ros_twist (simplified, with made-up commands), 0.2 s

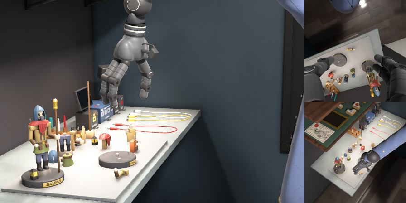R 628 120 282, 18 -1 -98, 15 99 1, 114, tips 0 -72 177, 15 64 178, -15 64 178. Base. Camera -194 1239 548, 54 -82 -20, -84 -55 -2

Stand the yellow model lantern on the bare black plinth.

twist: {linear: {x: 0.131, y: -0.114, z: -0.052}, angular: {x: 0.03, y: -0.17, z: -0.15}}
gripper: {position: 0.097}
thumb: {thumb_x: 0.000, thumb_y: 0.028, thumb_z: 0.001}
index: {index_x: 0.000, index_y: -0.036, index_z: 0.001}
middle: {middle_x: 0.000, middle_y: -0.036, middle_z: 0.001}
cmd_vel: {linear: {x: 0.000, y: 0.000}, angular: {z: 0.00}}
